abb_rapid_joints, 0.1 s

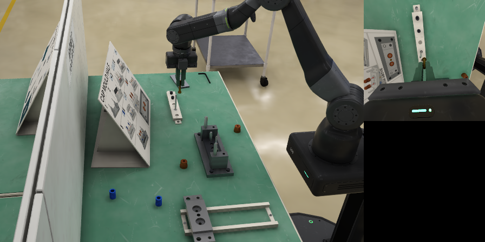R joints 30 47 67 0 66 60, 538 -354 138, 0 0 -100, -100 1 0, 6. Torso joints 444. Base. Camera 797 1026 917, -16 -81 -56, -99 17 4
MoveAbsJ [30.2,46.8,67.1,-0.1,65.8,60.4], vmax, fine, tool0;
g_MoveTo 6.5;
Set_torso [443.8];
Set_base [0.0,0.0,0.0];

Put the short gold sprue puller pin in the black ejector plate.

MoveAbsJ [26.2,41.5,74.8,0.0,63.7,64.3], vmax, fine, tool0;
g_MoveTo 0.5;
Set_base [0.0,-0.1,0.0];
